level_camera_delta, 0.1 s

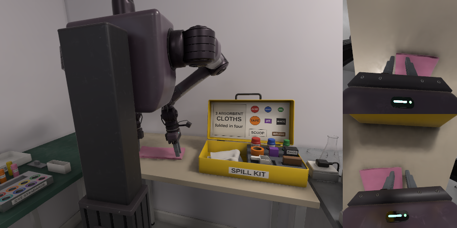R 14 409 889, 16 99 -3, -21 0 -98, 30. L -216 414 950, -1 100 0, 21 0 98, 30. Base. Camera 450, -1 22 98, 100 5 0

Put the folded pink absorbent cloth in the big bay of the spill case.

R494478491501505502500 L496484487500500500500 B500500500
